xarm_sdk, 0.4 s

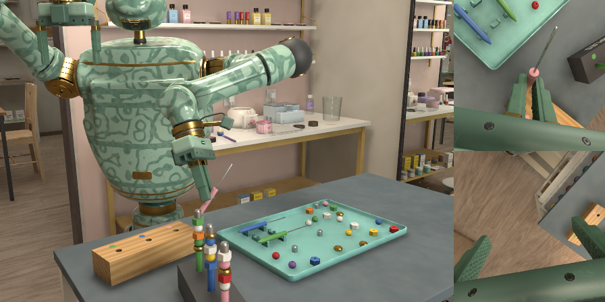R 403 -74 389, 0 0 -100, 0 100 0, 110. L 533 249 114, 34 30 -89, 93 -24 27, 9. Base. Camera 1378 374 410, -97 -9 -23, -9 100 -1
right.set_servo_cartesian([403.1, -74.5, 389.3, -179.8, -0.1, -180.0])
right.set_gripper_position(850)
left.set_servo_cartesian([532.8, 249.5, 114.2, 163.2, -21.5, 81.6])
left.set_gripper_position(72)
base.move(0.0, 0.0, 0.0)

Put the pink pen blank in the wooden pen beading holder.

right.set_servo_cartesian([403.1, -74.4, 389.3, -179.8, -0.2, -180.0])
left.set_servo_cartesian([546.3, 218.4, 124.7, 167.6, -36.2, 69.5])
left.set_gripper_position(3)
base.move(-0.2, 0.0, 0.0)
